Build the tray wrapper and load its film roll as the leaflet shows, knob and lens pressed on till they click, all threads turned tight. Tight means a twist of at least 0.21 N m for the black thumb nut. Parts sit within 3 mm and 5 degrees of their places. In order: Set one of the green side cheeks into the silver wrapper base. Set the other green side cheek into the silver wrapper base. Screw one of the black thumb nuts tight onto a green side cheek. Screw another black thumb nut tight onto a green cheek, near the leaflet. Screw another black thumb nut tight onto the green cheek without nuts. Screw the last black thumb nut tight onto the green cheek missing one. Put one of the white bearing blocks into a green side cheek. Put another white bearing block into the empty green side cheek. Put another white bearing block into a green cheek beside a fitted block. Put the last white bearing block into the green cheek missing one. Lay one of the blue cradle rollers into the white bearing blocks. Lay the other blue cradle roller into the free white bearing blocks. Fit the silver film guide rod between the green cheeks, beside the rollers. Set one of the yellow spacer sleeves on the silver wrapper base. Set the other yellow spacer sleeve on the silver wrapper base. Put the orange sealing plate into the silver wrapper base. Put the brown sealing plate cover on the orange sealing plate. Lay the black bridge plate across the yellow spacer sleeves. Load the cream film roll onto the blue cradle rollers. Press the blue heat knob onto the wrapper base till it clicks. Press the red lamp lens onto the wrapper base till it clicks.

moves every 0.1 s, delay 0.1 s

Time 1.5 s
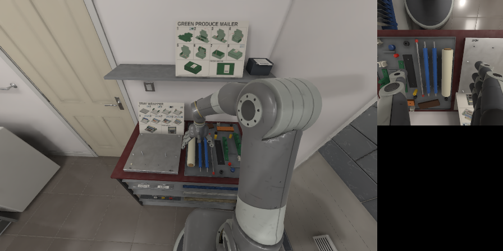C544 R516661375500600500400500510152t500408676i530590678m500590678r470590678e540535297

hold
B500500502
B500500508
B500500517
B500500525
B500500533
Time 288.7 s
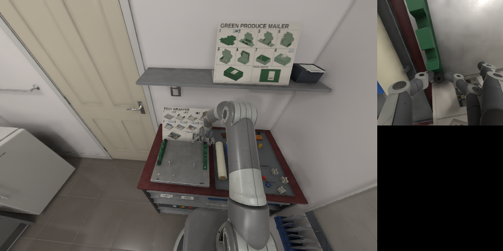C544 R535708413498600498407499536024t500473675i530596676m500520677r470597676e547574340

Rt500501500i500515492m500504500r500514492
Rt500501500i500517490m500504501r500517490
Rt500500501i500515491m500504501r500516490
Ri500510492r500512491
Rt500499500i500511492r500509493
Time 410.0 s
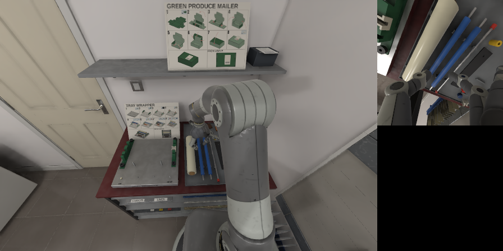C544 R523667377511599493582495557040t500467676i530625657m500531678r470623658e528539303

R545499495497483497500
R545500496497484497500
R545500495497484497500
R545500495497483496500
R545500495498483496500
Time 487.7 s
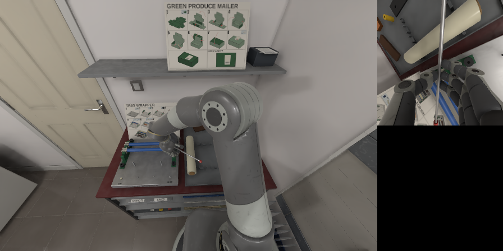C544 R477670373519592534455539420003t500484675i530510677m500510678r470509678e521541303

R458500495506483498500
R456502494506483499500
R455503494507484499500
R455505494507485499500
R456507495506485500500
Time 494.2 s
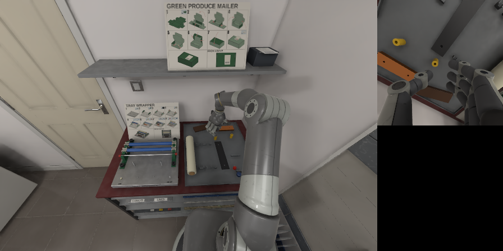C544 R554676418500600499419499442033t500471676i530527678m500527678r470527678e562562330

R507522503500504501500
R502514501500502500500
hold
R500501500
hold
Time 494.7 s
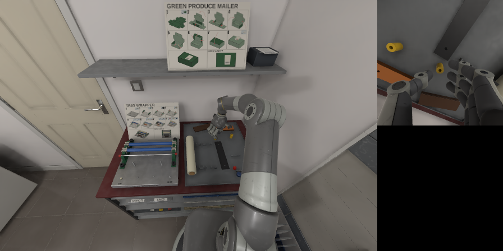C544 R557685420497600498416497445033t500471676i530527678m500527678r470527678e565569334

hold
R499505499500500501500
R498511499
R499515500
R499514500
R500512500
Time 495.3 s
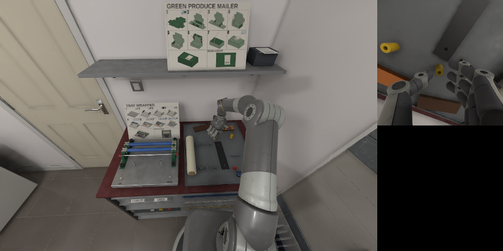C544 R556689420497600498416496445033t500471676i530527678m500527678r470527678e566571335

R500511499
R500509500
R500505500
R500502500
hold
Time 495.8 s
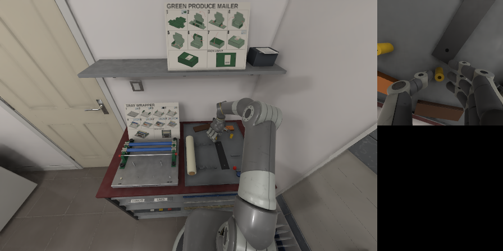C544 R556694420497600498416496445033t500471676i530527678m500527678r470527678e566574337

hold
Rt500505500i500495500m500496500r500496500
Rt500512500i500488500m500489500r500488500
Rt500504499i500498500m500498500r500498500
Rt500503500i500497500m500498500r500498500
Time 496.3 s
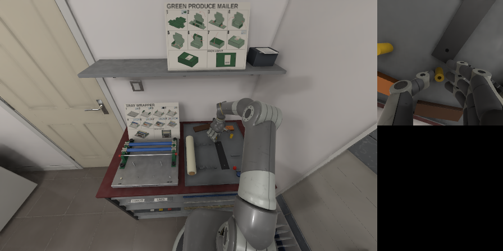C544 R556695420497600498416496445021t500477676i530521678m500521678r470521678e566574337

Rt500501500i500499500m500499500r500499500
Rt500506498i500495499m500496499r500495499
Rt500510497i500494498m500494498r500494498
Rt500501500i500499500m500499500r500499500
Rt500502500i500499500m500497499r500499500
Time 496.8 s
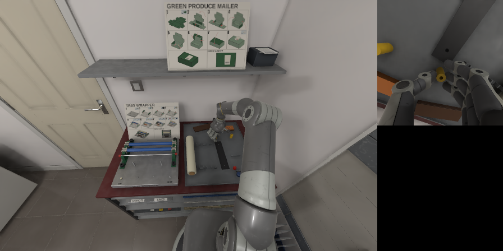C544 R556695420497600498416496445017t500481675i530516677m500521678r470517677e566574337

Rt500506498i500498499m500493498r500498499
Rt500509496i500496498m500492497r500496498
Rr500497499
Rt500508497i500497499m500491497r500497500
Ri500498500m500490497
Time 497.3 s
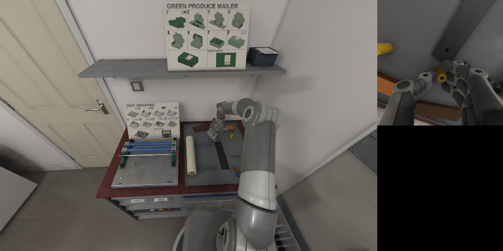C544 R556695420497600498416496445016t500483674i530514676m500522678r470514676e566574337

hold
R500498500
R500491500m500489497
R499481500
R496471497
R492465494499500501500
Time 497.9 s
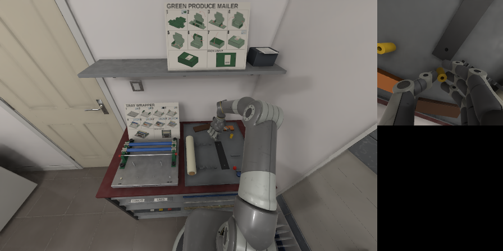C544 R556690420497600498416496445015t500483674i530512676m500522679r470513676e566572336

R484463490
R475465485
R466471479499500501500
R462478476
R461486475499501501500
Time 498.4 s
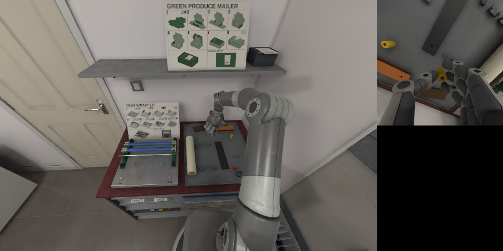C544 R545672413495600498416495445015t500483674i530512676m500522679r470513676e561559327

R459491474498501501500
R458495474498500502500
R458497474
R458499474499500501500
R457500473499500502500
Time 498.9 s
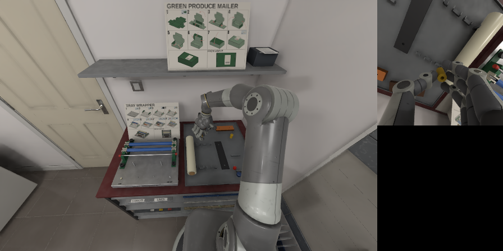C544 R522667398493600496416492446015t500483674i530512676m500522679r470513676e553549319

R458500473t500506498i500499500m500488496
R459499474499500501500
R458500474499500501500
R458500474499501502500
R458500473
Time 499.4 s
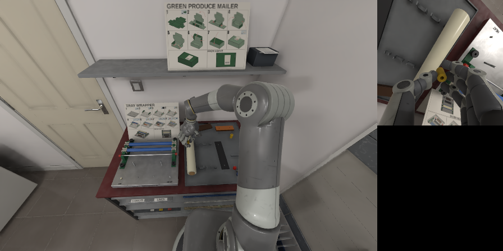C544 R498667383491600495416490446015t500482675i530511676m500521678r470513676e545545314

R458500474499500502500
R458501474
R458502474499500501500
R459503473499500501500
R461504475499500502500
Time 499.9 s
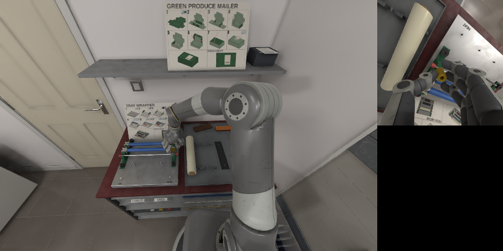C544 R475668368489599494416487447015t500482675i530511676m500521678r470513676e536543311

R466506479
R473508483
R483510490
R493511495
R499508499
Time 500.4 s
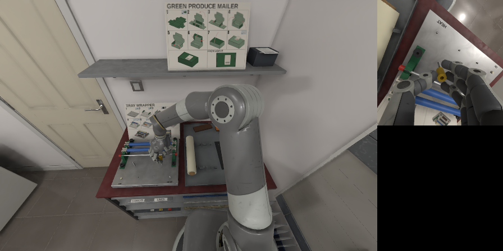C544 R458672358488599493416486447015t500482675i530511676m500521678r470513676e529545312

hold
hold
hold
hold
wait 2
R500502500t500506499m500487496
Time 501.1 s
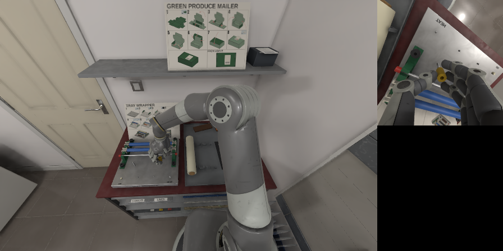C544 R458674357487599493416485448015t500482675i530511676m500521678r470513676e528546313

R500505500500500499500
R500506500
R500505500t500508497i500499500r500499500
R501505499
R500505499
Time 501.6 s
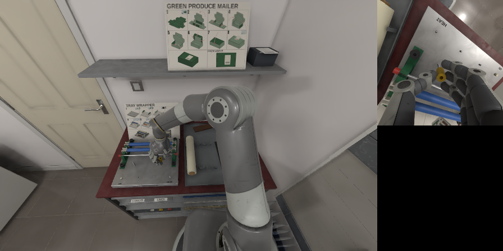C544 R458676357488599493416486448015t500482676i530511676m500520678r470512676e527547314

R500505500
R500505500
R500505500
R500505500
R500505500
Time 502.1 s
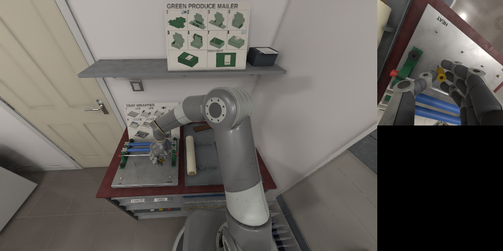C544 R457679357488599493416486448015t500482675i530510676m500520678r470512676e526548315

R501505500
R501505500
R500505500
R500505500
R500505500
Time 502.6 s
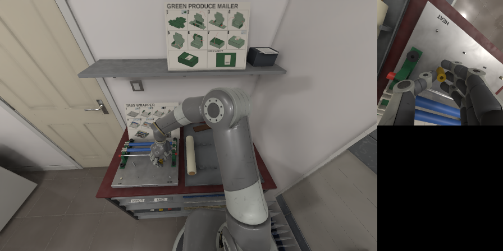C544 R457682357488599493416486447015t500482675i530510676m500521679r470512676e526549317

R501505500
R501505500
R500505500m500486495r500499500
R500505500
R500505500
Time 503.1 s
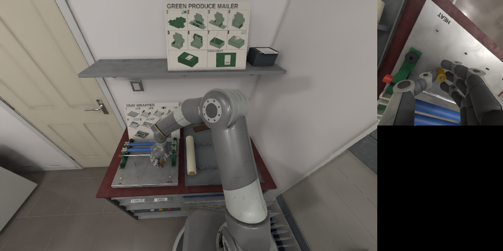C544 R457685357488599493416486448015t500482675i530510676m500521679r470511676e525550318

R501505500
R501505500
R500505500
hold
hold
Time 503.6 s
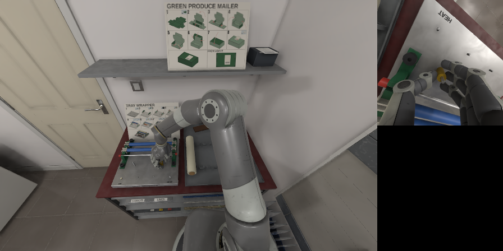C544 R457688357488599493416486447015t500482675i530510676m500521679r470511676e524552320

Rt500506498m500489496
Rt500502500m500496499
Rt500499500i500501500m500501500r500501500
Rt500498500i500503500m500502500r500503500
Rt500496500i500504500m500503500r500504500
Rt500495500i500505500m500503500r500505500
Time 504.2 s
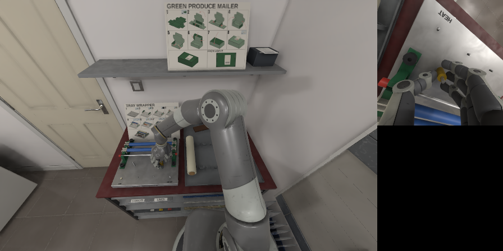C544 R457688357488599493416486448019t500481675i530512676m500523679r470513676e524552319

Rt500492500i500511501m500506499r500511501
Ri500511501m500502499r500510501
Ri500509501r500508501
Ri500505501m500499500r500504501
R500498500t500498500i500503501r500503501
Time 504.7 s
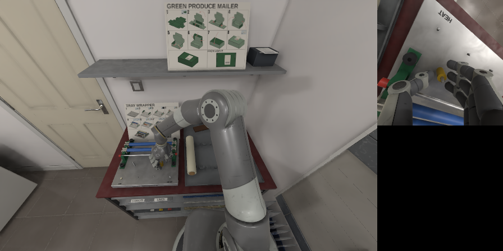C544 R457688357488599493416486448031t500473676i530524677m500527678r470524677e524552320

R500490500
R502480500
R507470503500501500500r500501500
R515466507500502500500
R527469513500502499500
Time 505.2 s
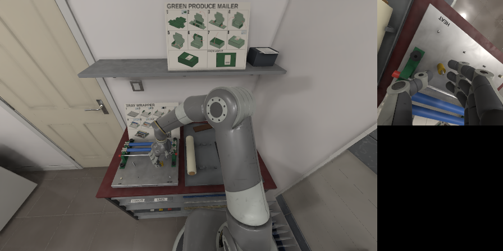C544 R460677358488599493415486448032t500471676i530526678m500527678r470527678e527548316

R538477519500502499500m500501500
R545485523500503499500
R547490523500503499500
R547494523500503499500
R547497524500503499500
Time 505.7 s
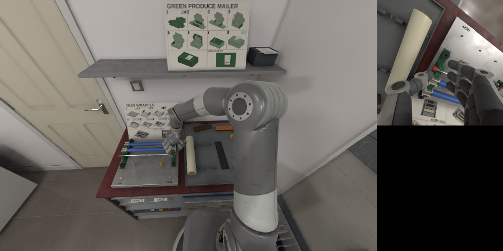C544 R482667369489599494413488453033t500471676i530526678m500527678r470527678e538542310

R547499524500503499500
R547500523500504498500
R547500523501504498500
R547500524501503499500
R548500524500503499500
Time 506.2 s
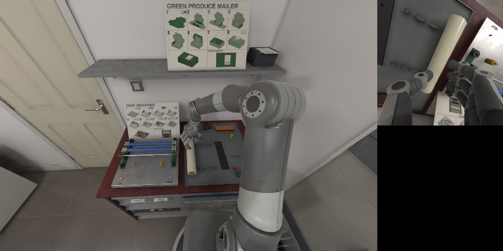C544 R508667383490599496410490458033t500471676i530526678m500527678r470527678e548543311

R548500524500504498500
R547500523501504498500
R547500523501504499500
R547500523501503499500
R547500524501503498500
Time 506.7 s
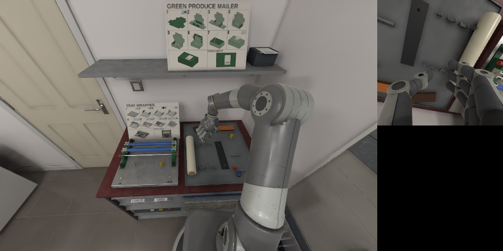C544 R535667396492600497407491465033t500471676i530526678m500527678r470527678e557547315

R547500524501504498500
R547500524501503499500
R548501523500503499500
R547502523500504498500
R546505524501503498500
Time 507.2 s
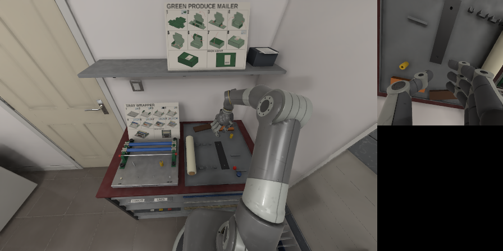C544 R561667410494600498405493471033t500471676i530526678m500527678r470527678e566554321

R546508523501503499500
R545514522501503499500
R542519521501503498500
R532525516
R523529511501502499500
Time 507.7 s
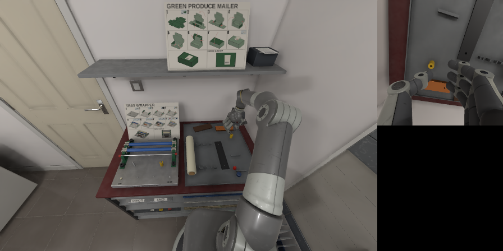C544 R586674422496600498403496476033t500471676i530526678m500527678r470527678e575569331

R513526506
R504519503501501499500
R499510501
hold
R500500499
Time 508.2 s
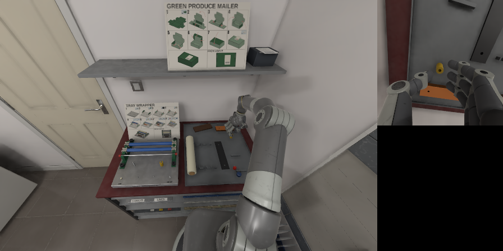C544 R591685425497600499403497478033t500471676i530526678m500527678r470527678e578578335

R500500499
R500501500
R499506501
R498511501500500501500
R499514500
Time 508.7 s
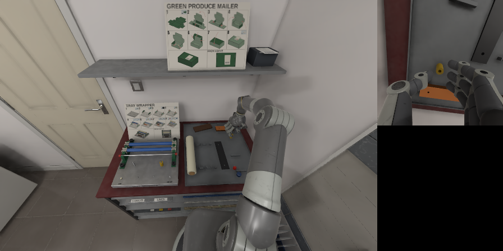C544 R590687425497600499403497478033t500471676i530526678m500527678r470527678e578578335

R500514500
R500513500
R499511500
R500508500
R500505500
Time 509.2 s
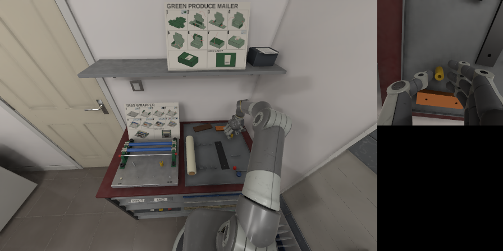C544 R590694425496600499403496478033t500471676i530526678m500527678r470527678e578582337

hold
hold
Rt500504500i500496500m500496500r500496500
Rt500511500i500489500m500488500r500489500
Rt500503500i500499500m500498500r500498500
Rt500502500i500498500m500498500r500498500
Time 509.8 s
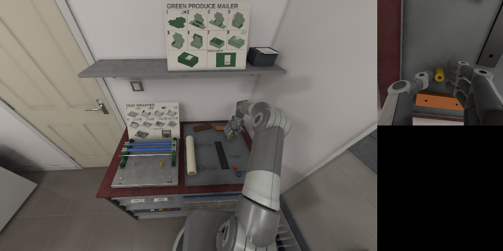C544 R590695425496600499403496478025t500475676i530522678m500523678r470523678e579583337

Rt500501500m500498500r500499500
Rt500505498i500496499m500495499r500496499
Rt500510497i500494498m500493498r500494498
Rt500511496i500494498m500493497r500494498
hold
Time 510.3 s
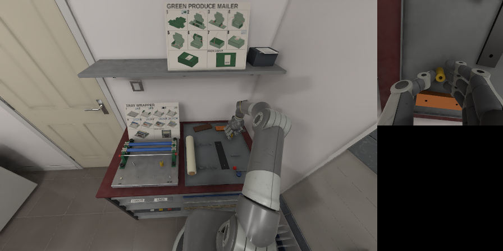C544 R590695425496600499403496478018t500479675i530518677m500520678r470518677e579583337

Ri500497500m500491497
Rt500506498m500489497
Rt500506498r500499500
hold
R500499500t500507498r500499500
R500491500
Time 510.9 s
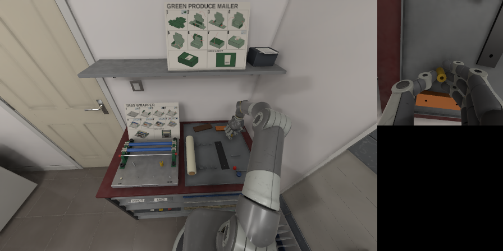C544 R590695425496600499403496478017t500481674i530513676m500522679r470514676e579583337

R499480499
R496469498
R490463496
R480462492
R470464488499500501500i500499500m500488496r500499500
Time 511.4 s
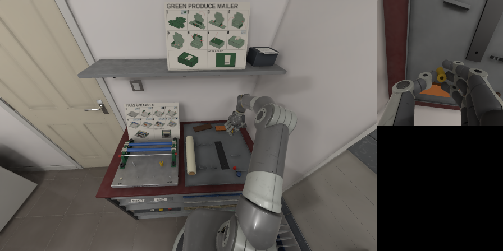C544 R587680423496600500403496478017t500481675i530513676m500522679r470513676e577575334

R462471485
R457480484
R454487483
R453491482499500501500
R452495481
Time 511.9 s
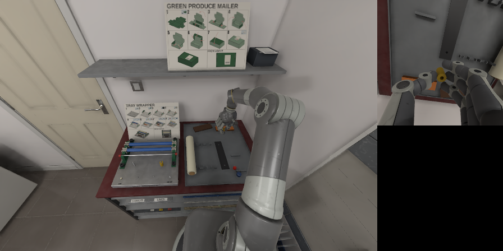C544 R564668415495600499403495478017t500481675i530513676m500522679r470512676e568559326

R452498481500500501500
R451499482
R452499482499500501500
R453500482499500501500
R453500482
